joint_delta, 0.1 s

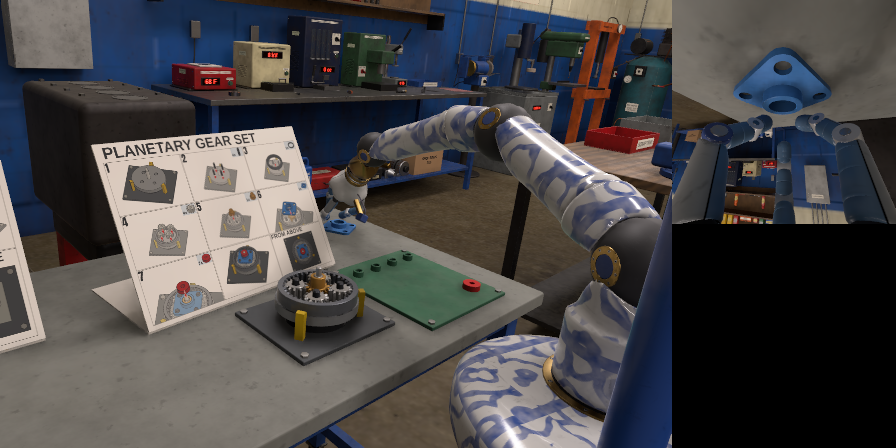R joints 15 69 36 52 -56 30 -31, 850 -13 29, 66 -1 -76, 40 86 33, 32, tips 0 -24 146, 20 12 146, -21 12 147. Torso joints 505. Base. Camera -279 599 444, 83 -46 -33, -46 -89 7

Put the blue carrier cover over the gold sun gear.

R507470473571478462555500i500500500m500500500 B500500500
